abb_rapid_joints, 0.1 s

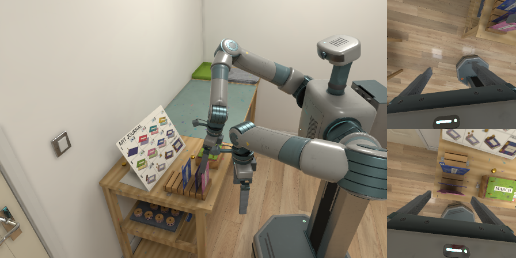R joints 119 7 -121 104 -77 62 -72, 574 15 203, 19 -6 -98, -34 -94 0, 128. L joints 140 53 -134 124 113 -75 57, 473 312 289, 0 0 -100, 0 -100 0, 128. Torso joints 712. Base. Camera 612 986 1013, 1 -84 -55, -100 1 -4
T_ROB_R: MoveAbsJ [119.0,6.5,-121.4,104.2,-77.5,61.6,-71.6], vmax, fine, tool0;
T_ROB_R: g_MoveTo 128.0;
T_ROB_L: MoveAbsJ [140.5,53.2,-134.1,124.3,113.2,-74.8,56.7], vmax, fine, tool0;
T_ROB_L: g_MoveTo 128.0;
Set_torso [711.6];
Set_base [0.0,0.0,0.0];

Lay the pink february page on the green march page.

T_ROB_R: MoveAbsJ [118.3,6.4,-122.1,104.4,-78.5,61.0,-71.0], vmax, fine, tool0;
Set_base [0.0,-0.1,0.0];
